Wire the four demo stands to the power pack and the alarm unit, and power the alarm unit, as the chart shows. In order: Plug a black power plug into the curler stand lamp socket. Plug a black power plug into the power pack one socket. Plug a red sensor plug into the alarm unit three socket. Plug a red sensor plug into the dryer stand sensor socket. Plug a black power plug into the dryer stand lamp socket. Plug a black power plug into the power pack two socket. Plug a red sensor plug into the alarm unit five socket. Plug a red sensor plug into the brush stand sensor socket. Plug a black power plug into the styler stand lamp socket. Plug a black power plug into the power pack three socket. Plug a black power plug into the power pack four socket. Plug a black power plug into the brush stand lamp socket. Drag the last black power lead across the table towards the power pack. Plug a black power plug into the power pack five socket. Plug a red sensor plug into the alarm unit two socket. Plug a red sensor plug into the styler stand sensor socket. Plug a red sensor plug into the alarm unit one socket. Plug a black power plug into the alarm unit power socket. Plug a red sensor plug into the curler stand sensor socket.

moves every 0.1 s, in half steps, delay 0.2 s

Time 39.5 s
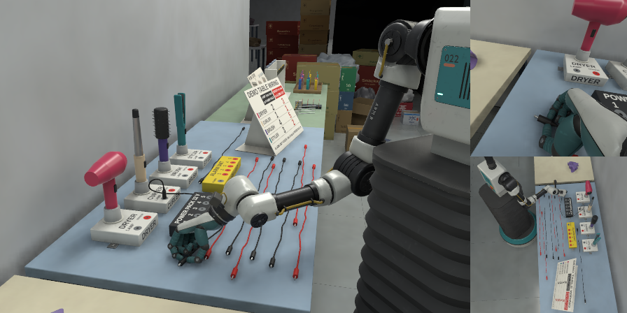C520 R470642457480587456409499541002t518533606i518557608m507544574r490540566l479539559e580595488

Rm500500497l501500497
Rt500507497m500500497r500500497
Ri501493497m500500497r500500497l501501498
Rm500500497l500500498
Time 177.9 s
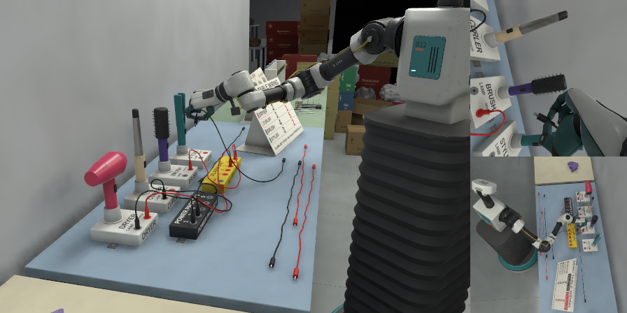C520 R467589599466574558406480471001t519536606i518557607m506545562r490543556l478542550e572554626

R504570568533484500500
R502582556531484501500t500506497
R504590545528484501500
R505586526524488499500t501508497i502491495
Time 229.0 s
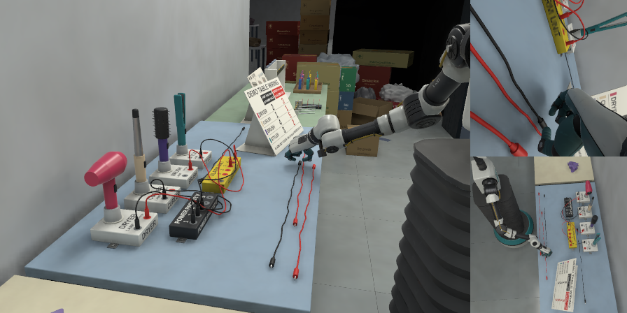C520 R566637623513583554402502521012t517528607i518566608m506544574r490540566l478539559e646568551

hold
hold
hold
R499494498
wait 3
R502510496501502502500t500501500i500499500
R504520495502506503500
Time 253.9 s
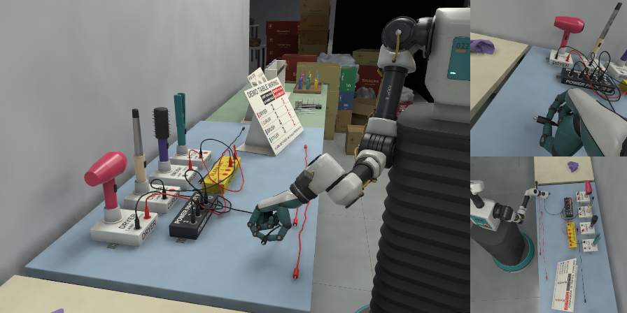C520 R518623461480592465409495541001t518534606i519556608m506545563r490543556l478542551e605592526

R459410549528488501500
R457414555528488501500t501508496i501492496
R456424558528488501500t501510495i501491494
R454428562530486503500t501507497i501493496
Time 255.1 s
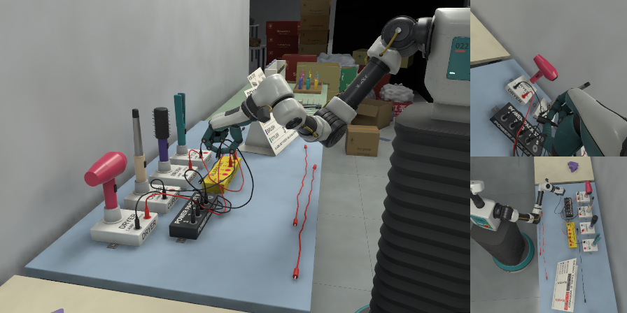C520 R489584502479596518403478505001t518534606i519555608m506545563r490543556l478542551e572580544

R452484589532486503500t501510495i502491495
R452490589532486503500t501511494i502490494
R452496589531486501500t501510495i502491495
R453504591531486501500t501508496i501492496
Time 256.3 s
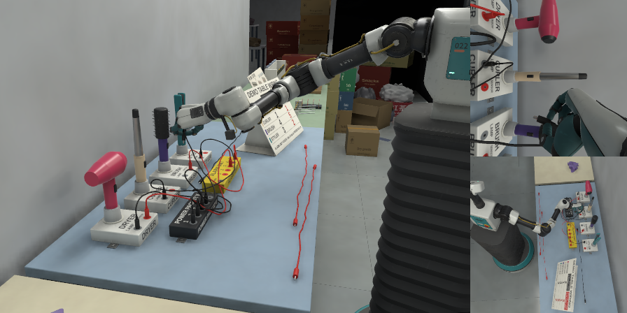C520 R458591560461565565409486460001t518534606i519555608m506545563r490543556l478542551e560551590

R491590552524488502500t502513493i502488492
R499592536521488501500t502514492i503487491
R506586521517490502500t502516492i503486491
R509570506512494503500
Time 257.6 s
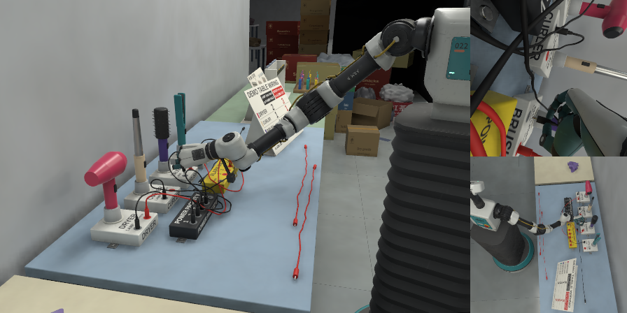C520 R455622575452546575415497447001t518534607i520556608m506545563r490543556l478542551e569571578

R508506497
R506508498
R504506499
R502504499
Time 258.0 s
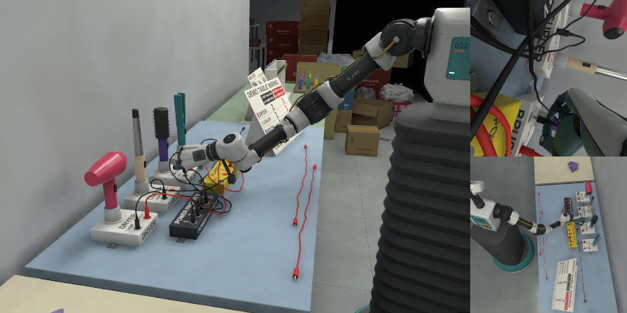C520 R456624575452546575415497447001t518534607i519556608m506545563r490543556l478542551e569571577

R502504499
Rt502511495i502490494
Rt503513493i503489493
Rt503514492i503487492
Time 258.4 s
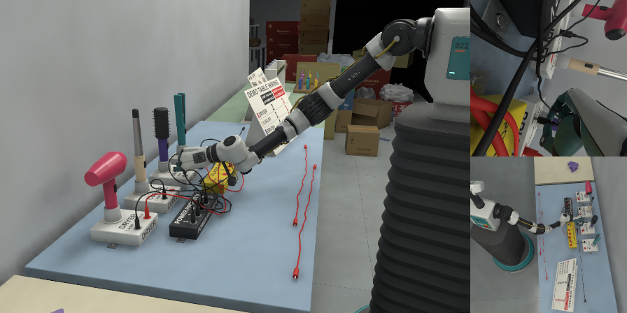C520 R456625574451546575415497447001t517534606i519555608m506545563r490543556l478542551e569572576

Rt503516491i503486491
R503500500t504517491i504484490
hold
hold
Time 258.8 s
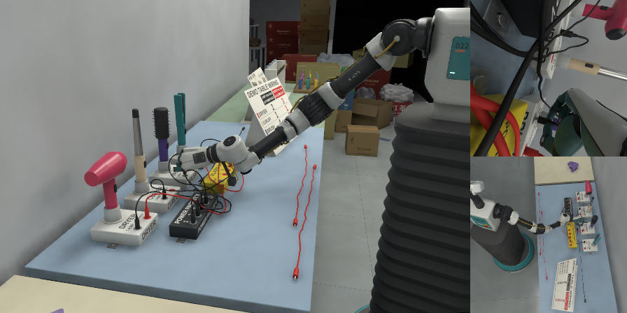C520 R456625575452546575415497447001t517534606i519555608m506545563r490543556l478542551e569572576

hold
R504502499t504523486i505480485
R504506499t504524484i505479483
R504510499t504525484i505478483
R504514499
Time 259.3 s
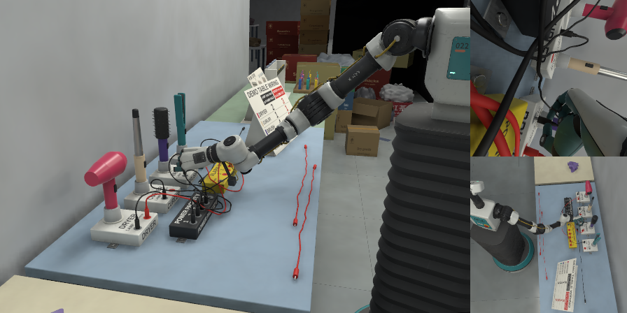C520 R456625575451546575415497447001t518534606i519555608m506545563r490543556l478542551e569572576

R506516501
R506518501
R506520501
R507522502
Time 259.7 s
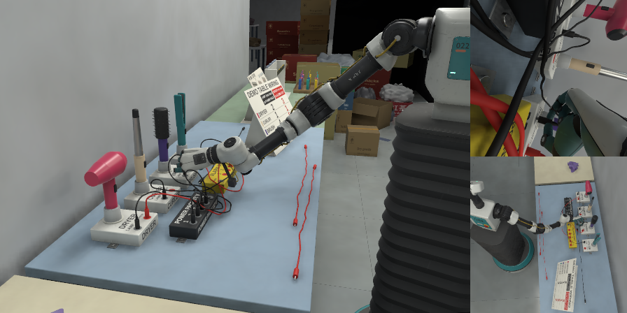C520 R456626575451545575415496447000t517535606i519556608m506545563r490543556l478542551e569572574

hold
hold
R504504499502500499500
R504496499t504519489i504482488
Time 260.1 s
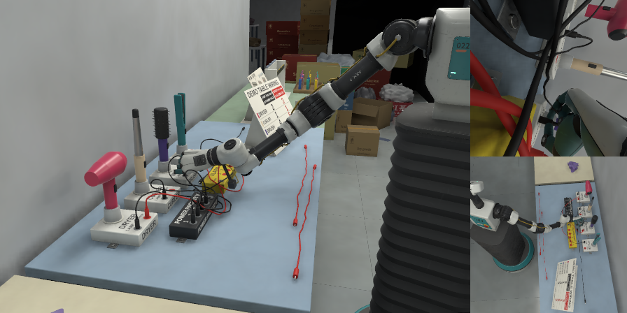C520 R456628575451546574415496447000t516535606i519556608m506545563r490543556l478542551e569573573

R503494498t501507497i501493497
R505496496t500499500i500501500
Rt500497500i500503500
R506496495t500495500i500505500
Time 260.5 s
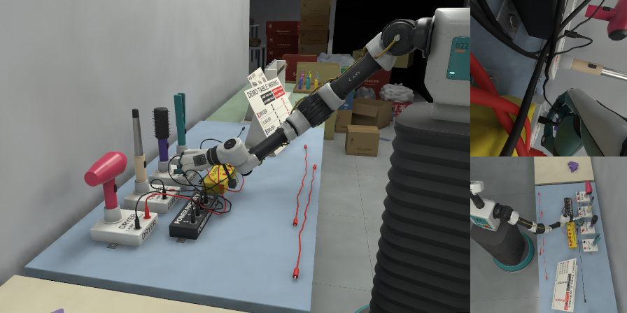C520 R456627575451546574415497447000t516535606i519556608m506545563r490543556l478542551e569573575

R507488490t501492500i499509499m500499505r500498504l501498502
R510476483t501496500i499507499m500498507l500499503
R511462479494504502500t501500500i499504499m500499509r500498507l501498506
R511452474488508504500t501502500i499500500m500500506r500500504l500500504
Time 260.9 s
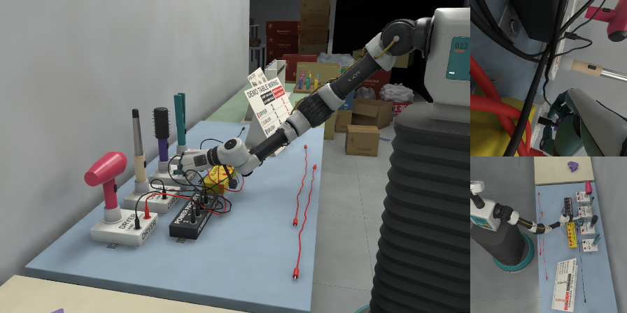C520 R457627573451546575415497447011t516528606i518563608m506544565r490542558l478541552e570573576

R507432470481512505500i500499500m500501504r500500504l500500502
R503412465475516504500l500500502
R504398462474518502500m500500502r500500502
R505398461473518501500
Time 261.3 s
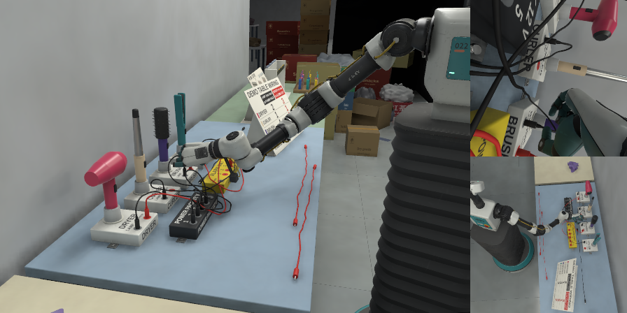C520 R458618569454550573413491451010t517529606i517565608m506543573r490541563l478540557e570571580

R505398461473518501500r500499501l501500501
R507400460472518499500r500499501
R509406456470520497500
R511418452469520496500l500499501
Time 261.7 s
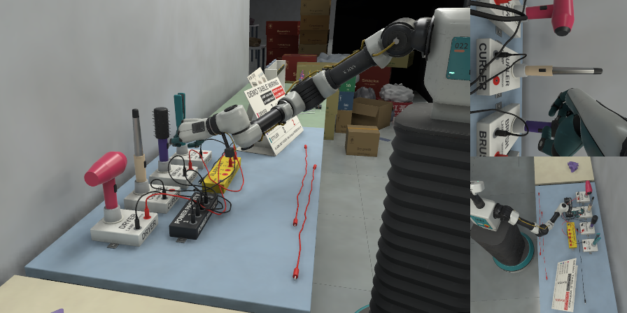C520 R459596559463566566408480467010t517529606i518565608m506543574r490541565l479540559e562558586

R513440450469518496500
R514464449469518496500
R517492447470518493500
R518516444470516490500
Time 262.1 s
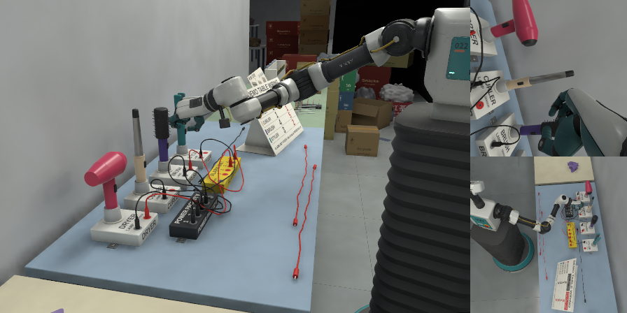C520 R462582549473580553404478485010t517529606i518565608m506543574r490540566l479539560e557555581

R519540445473514491500
R518550454477512493500
R512534473486506495500
R506508491
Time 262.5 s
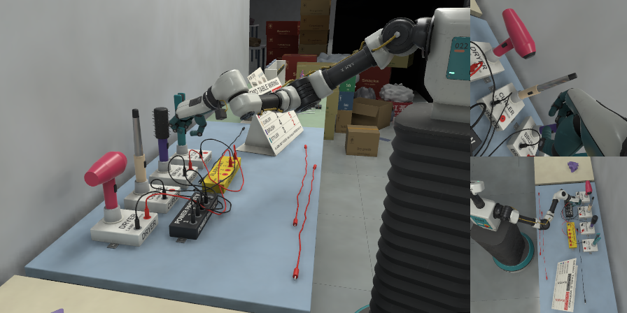C520 R465586539483590539402482499010t517529606i518565608m506543574r490540566l479539560e558561572

hold
R503496500
hold
B498499498
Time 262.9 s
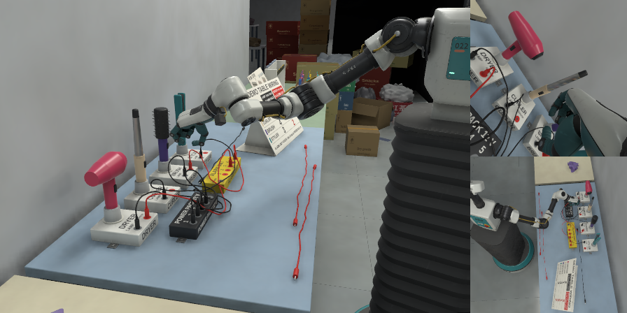C520 R466591535486593534401484503010t517529606i518565608m506543574r490540566l479539560e559564568

B494496493
B488492486
B481488478
B474484470
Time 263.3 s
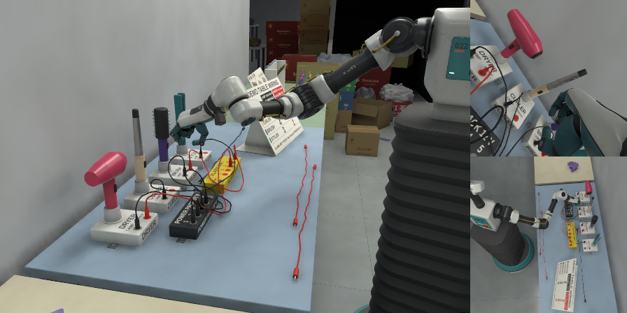C520 R466591538486593535401484504010t517529606i518565608m506543574r490540566l479539560e560564573

B469482465
B465479461
B463478458
B461478457
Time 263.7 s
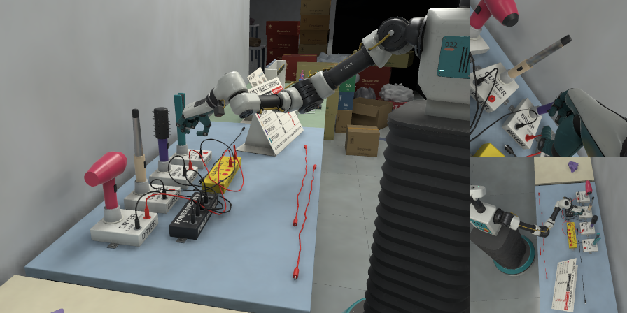C520 R469591571489593536402484513010t517529606i518565608m506543574r490540566l479539560e566564599

B461478456
B463478458
B466479460
B470482465
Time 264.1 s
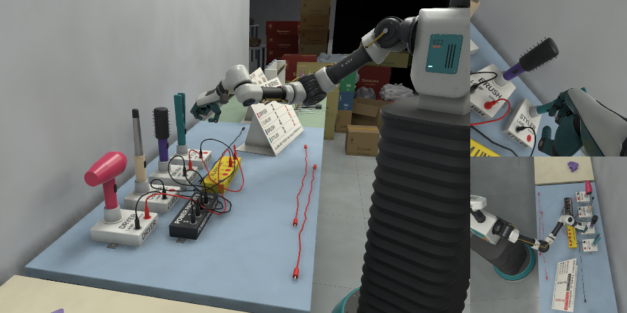C520 R478591614494593537405484525010t517529606i518565608m506543574r490540566l479539560e577564629

R500498497500500500500 B474484471
R501496494 B480488478
B487492485
hold
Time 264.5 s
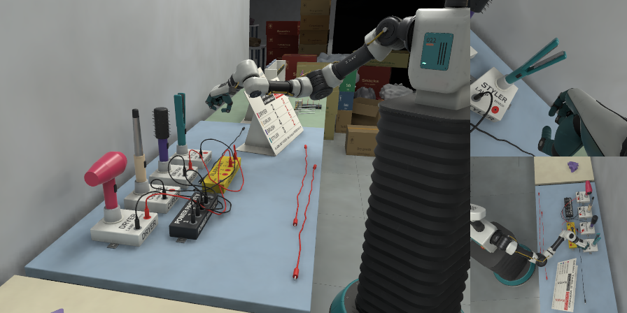C520 R487591644497593537407484534010t517529606i518565608m506543574r490540566l479539560e586564646

hold
hold
hold
hold
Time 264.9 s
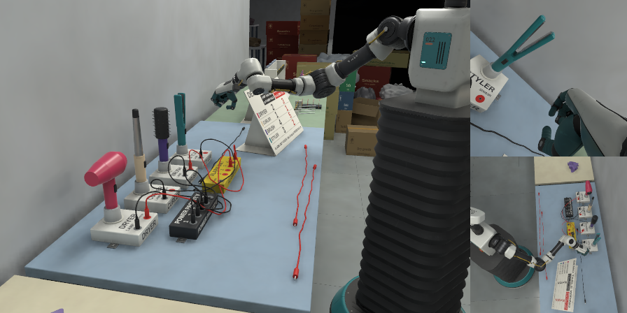C520 R490591652498593537408484536010t517529606i518565608m506543574r490540566l479539560e589565651

hold
hold
hold
hold
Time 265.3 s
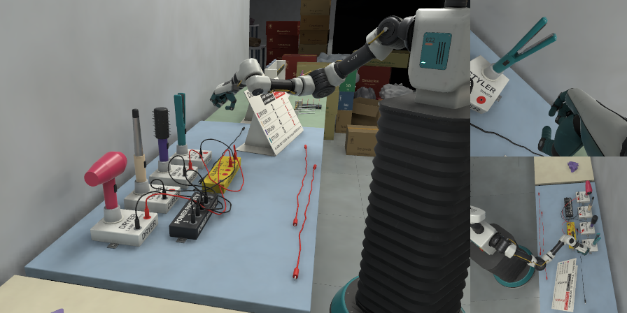C520 R490591652498593537408484536010t517529606i518565608m506543574r490540566l479539560e589564652

R499516476496502501500
R497538457490504500500
R496566458483508500500
R492584473478510501500
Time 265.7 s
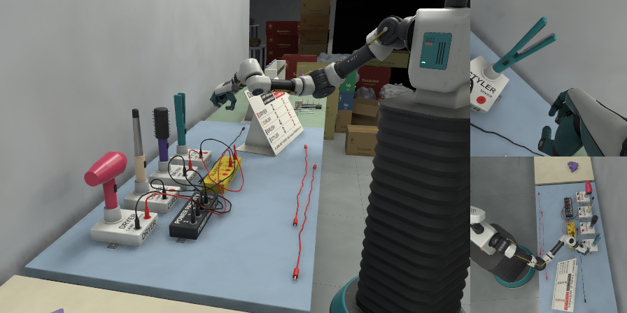C520 R490593649498594535409485537010t517529606i518565608m506543574r490540566l479539560e588567647

R492596483476512501500
R493598488474512502500
R496598491472512503500
R498594497474512502500
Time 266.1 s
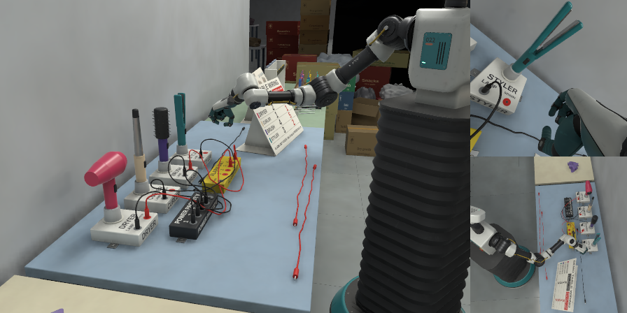C520 R488612643501598520412491546010t517529606i518565608m506543574r490540566l479539560e589572639

R500584497478510501500
R502570499484508502500
R502552499
R502532499
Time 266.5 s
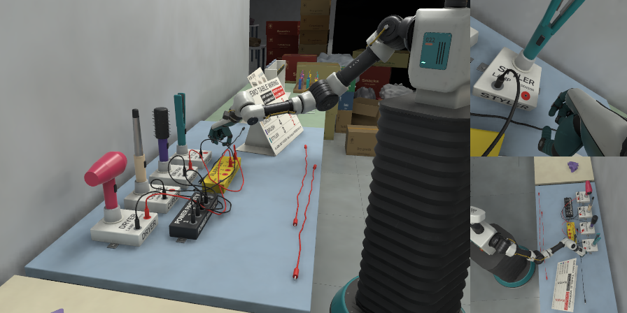C520 R487632642501600502416499554010t517529606i518565608m506543574r490540566l479539560e588574633

R503514498
hold
hold
hold
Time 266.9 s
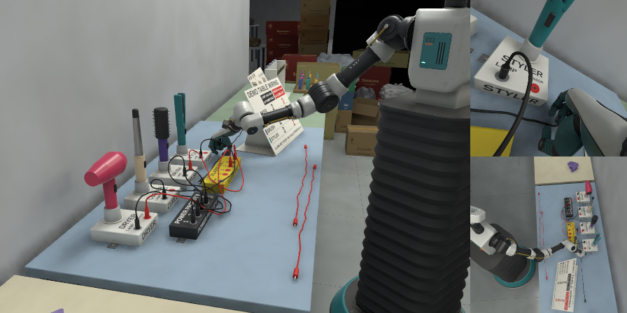C520 R487639642500600500416500555010t517529606i518565608m506543574r490540566l479539560e587574631

hold
R504494502
hold
hold
hold
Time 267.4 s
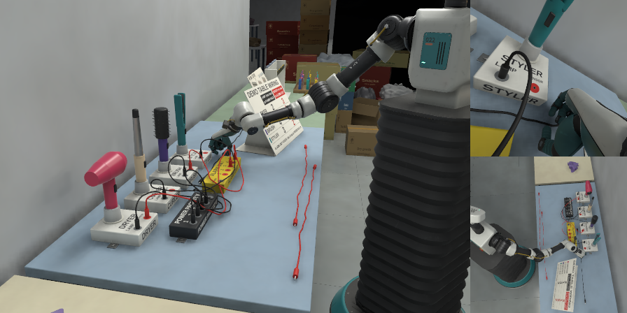C520 R487638642500600500416500555010t517529606i518565608m506543574r490540566l479539560e588574631

R503506500
R501514502
R502516499
R503510498
R504504499
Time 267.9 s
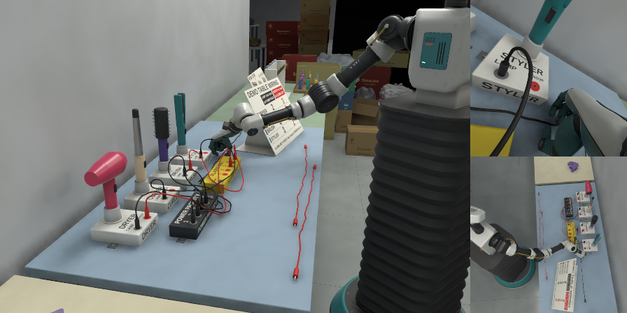C520 R487641642500600500416500555010t517529606i518565608m506543574r490540566l479539560e587574629

hold
R504498499
Rt500505500i500496501
hold
Ri500496500
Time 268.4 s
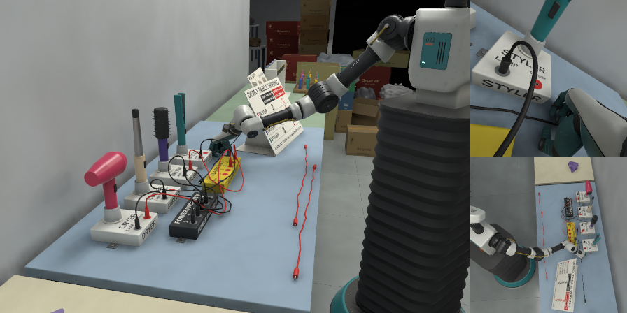C520 R487642642500600501416500555010t517529606i518564607m506543574r490540566l479539560e586574629

Rt500502500i501495500
Ri501495500
Rt500501500
Rt500502500i500496501
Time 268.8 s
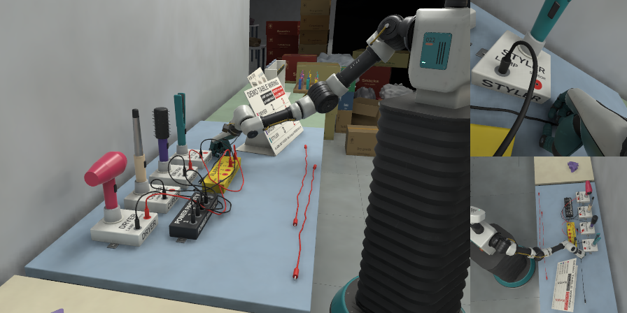C520 R487642642500600501416500555002t517534606i518559607m506543574r490540566l479539560e586574629

Rt500503500i500496501
Rt500503500i500496500
Rt500503500i500496500
Rt500504500i501496499
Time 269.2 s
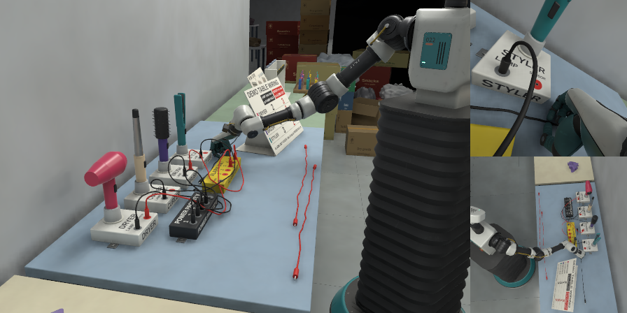C520 R487642642500600501416500555000t518537607i519554608m506543574r490540566l479539560e586574629

Rt500504500i501496500
Rt500505500i501495499
Rt500502498i500498498
Rt500506496i501494496m500500498r500500498l500501498
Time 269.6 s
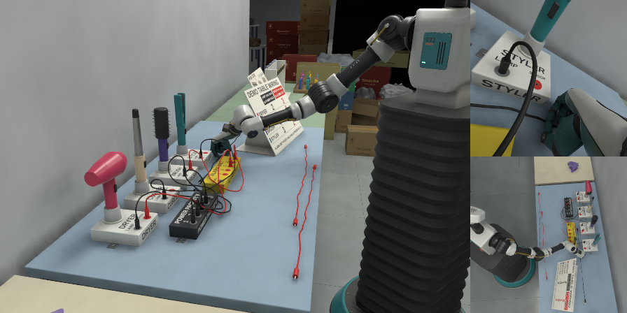C520 R487642642500600501416500555000t518539607i519552608m506543574r490540566l479539560e586574629

Rt500509494i501491494m500500497r500500497l501500497
Rm500500497l501501497
Ri500491495m500500497r500500497l501501497
R503496498t499510495i498492495m500500497r500500497
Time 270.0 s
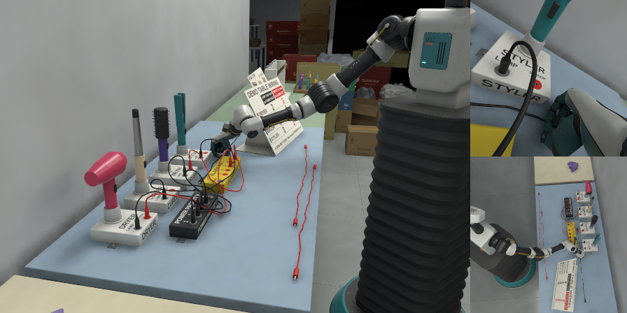C520 R487642642500600501416500555000t519539607i522552608m506543572r490540563l479539557e587574629

R503490498m500500497l500500498
R508482497498500501500m500500497r500500497l500500498
R516476495m500500497l500500498
R531470494m500500497r500501497l500501498
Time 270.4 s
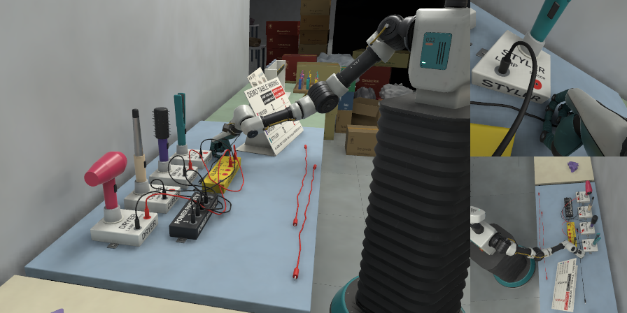C520 R487641642500600500416500555000t520539607i523552608m506543569r491540560l479540555e588574630

R542466493m500500497l500501498
R552466489
R555474486m500501498r499501499l500501499
R556482485
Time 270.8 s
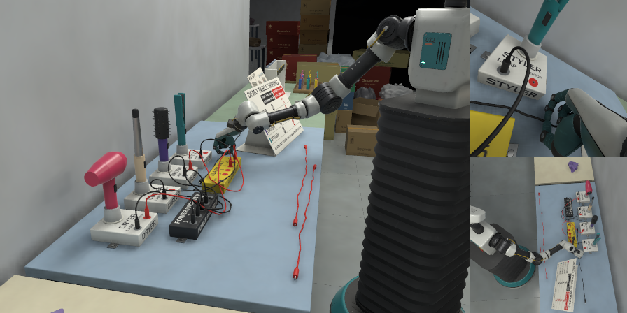C520 R492637641499600500416499555000t520539607i523551608m507543565r491541557l479541552e594577638

R558488484m500501499r499501499
R558490484m500501499r500501499
R560494482r500502499
R560496482
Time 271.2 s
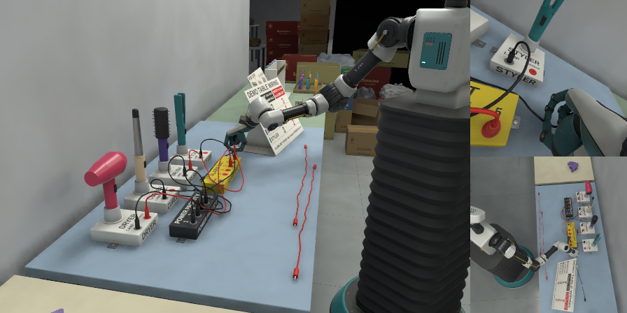C520 R505633638499600500416499555000t520539607i523551608m506545563r490542556l478542551e605578651

R558498481
R558498481
R557498479
R559498478499498498500
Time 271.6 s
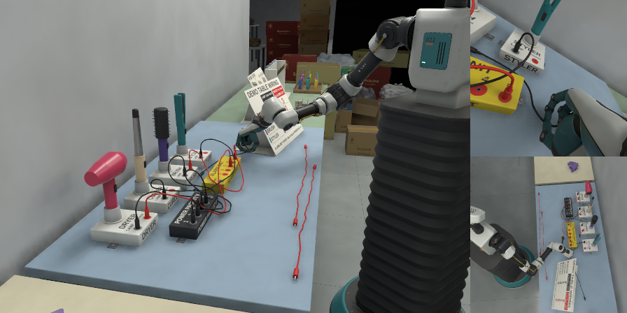C520 R516632635499600500416499555000t520539607i523551608m506545563r490543556l478542551e611578655

R557500476499494498500
R556502478500490500500
R556502478502486499500
R556500478502486499500
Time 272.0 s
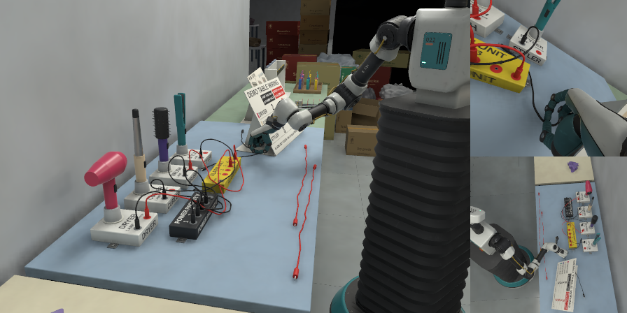C520 R528633630499600499415500553000t520539607i523551608m506545562r490543556l478542551e619578660

R557500479499484498500
R555500481499482498500
R555500481500480500500
R557500479500478500500
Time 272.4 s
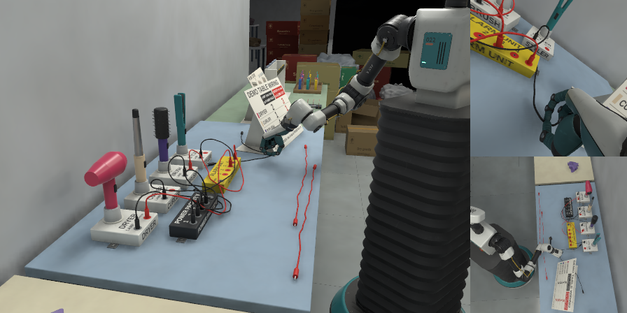C520 R541633626500600500410500543000t520539607i523551608m506545563r490543556l478542551e630578664

R559500478500476500500
R560498477500472500500
R562498476500472500500
R553498477499472498500
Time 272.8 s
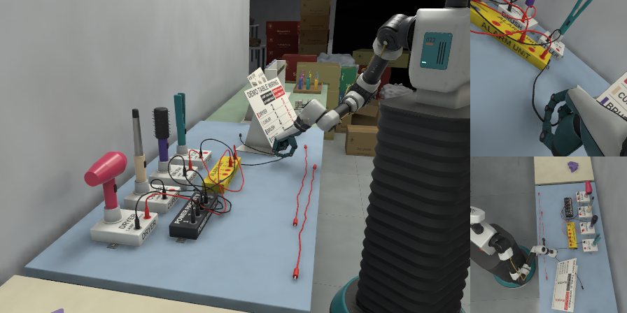C520 R553634622499600500404500528000t520539607i523551608m506545563r490543556l478542551e640576668

R544500479499472498500
R530498483500478500500
hold
hold
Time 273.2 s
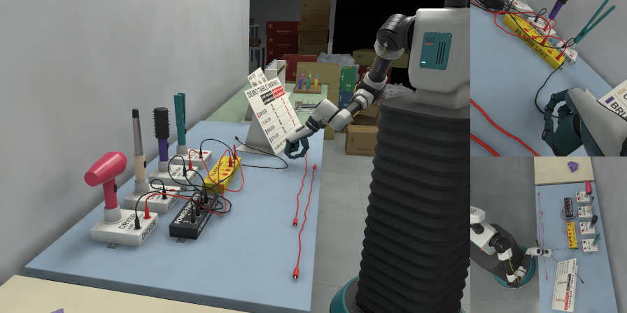C520 R563634618500600500400500508000t518543605i523551609m506545562r490543556l478542551e648574670

hold
hold
hold
R499498496t500501499i497497497m500501498r500501498l500501498
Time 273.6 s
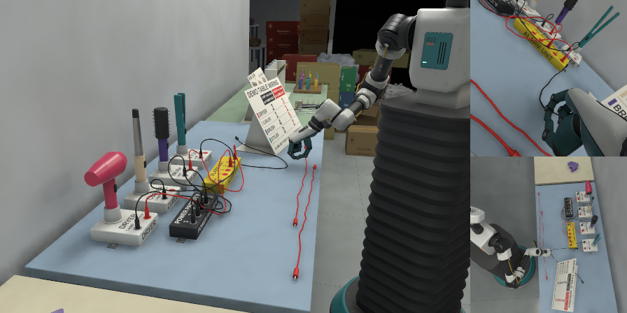C520 R563634618500600500400500506000t517542605i523551608m506545562r490543556l478542551e647574670

R498500494t501500500i497497498m500500501r500499501l500500501
Rt501500500i498498498m500499503r500499503l501499502
Rt501500500m500498505r500498504l501498503
Rm500499504r500499503l501499502
